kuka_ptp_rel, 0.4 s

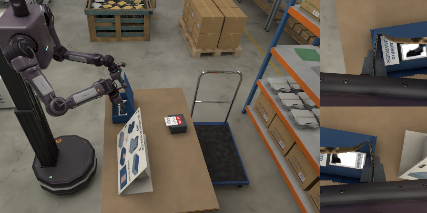R joints 30 31 -49 89 -49 -56 81, 542 -122 172, 42 4 -91, 25 -97 7, 2. L joints 4 7 -19 94 -3 -71 10, 539 125 172, 43 -3 -90, -22 -97 -7, 2. Torso joints 945. Base. Camera 565 -1280 1288, 14 71 -69, 99 -13 6

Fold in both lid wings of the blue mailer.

R: PTP_REL {A1 1.83, A2 6.28, A3 -23.08, A4 5.95, A5 39.76, A6 -1.29, A7 2.17}
R: GRIP(0.0)
L: PTP_REL {A1 -4.00, A2 7.51, A3 -15.38, A4 1.26, A5 22.95, A6 15.82, A7 11.14}
L: GRIP(0.3)
